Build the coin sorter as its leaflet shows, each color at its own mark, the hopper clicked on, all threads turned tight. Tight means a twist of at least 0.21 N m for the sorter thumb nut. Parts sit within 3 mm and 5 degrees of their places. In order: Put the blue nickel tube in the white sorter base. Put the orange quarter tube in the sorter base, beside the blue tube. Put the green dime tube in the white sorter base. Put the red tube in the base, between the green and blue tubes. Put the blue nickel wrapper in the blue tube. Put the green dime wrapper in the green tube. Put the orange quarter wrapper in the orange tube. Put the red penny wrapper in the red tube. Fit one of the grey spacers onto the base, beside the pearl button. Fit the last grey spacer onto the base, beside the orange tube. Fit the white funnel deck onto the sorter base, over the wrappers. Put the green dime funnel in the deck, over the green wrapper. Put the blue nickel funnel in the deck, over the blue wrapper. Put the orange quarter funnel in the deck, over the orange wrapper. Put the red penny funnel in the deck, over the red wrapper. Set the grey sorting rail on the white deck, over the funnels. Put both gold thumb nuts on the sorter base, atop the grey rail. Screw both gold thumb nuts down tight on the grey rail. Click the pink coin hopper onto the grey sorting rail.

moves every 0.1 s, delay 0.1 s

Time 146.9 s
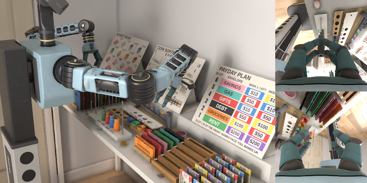C519 R531632605460591513469500405060t519462631i519538631m481538631r481462631e507596538 L444626704515594469591499541000t519507630i519494630m481483631r481516631e362591734

hold
hold
hold
hold
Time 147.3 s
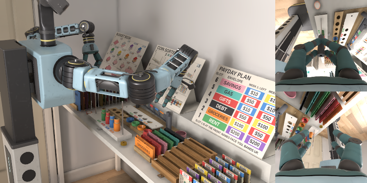C519 R531632605460591513469500405060t519462631i519538631m481538631r481462631e507596538 L444626705514594469591499541000t519507630i519494630m481483631r481516631e362591734

hold
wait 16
L500502499
L500505499
L500508499
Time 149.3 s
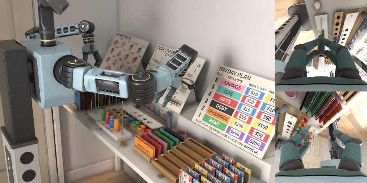C519 R531632605460591513469500405060t519462631i519538631m481538631r481462631e507596538 L444627704515594469591499541000t519507630i519494630m481483631r481516631e362591734

L499510499
L499511499
L499511500
L499510500
